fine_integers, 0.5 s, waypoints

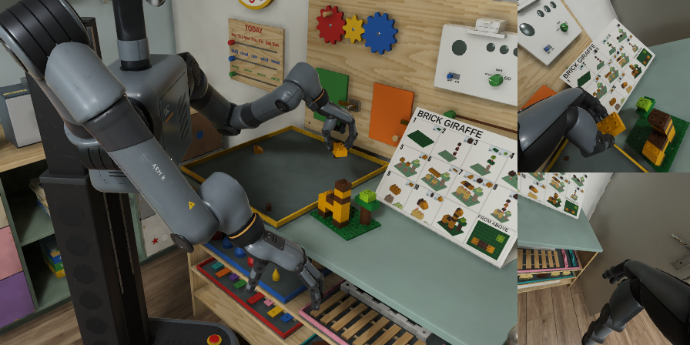R 395 -315 871, 0 0 -100, 100 0 0, 96, tips 17 -13 122, 29 106 123, 6 107 125, -18 107 121. L 510 245 906, 2 0 -100, -96 -29 -2, 25, tips 16 -25 123, 25 -66 124, 6 -66 124, -14 -43 56. Base. Camera 438 -987 1464, -11 88 -47, 99 12 -1
39484,-31492,87116,22210,22209,-18,9600,1683,-1272,12193,2906,10597,12349,560,10700,12461,-1797,10680,12108,51012,24497,90624,-25088,18654,-206,2494,1612,-2467,12303,2525,-6604,12443,560,-6618,12424,-1357,-4298,5626,0,0,0

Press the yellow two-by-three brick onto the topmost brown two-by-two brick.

39489,-31516,87097,22215,22221,-2,9600,1682,-1267,12195,2905,10594,12350,560,10697,12462,-1797,10676,12109,52809,15610,88912,-28195,13535,-281,1033,2171,-6359,10621,2325,-4507,11645,560,-4600,11522,-1338,-4308,5628,5,2,-1
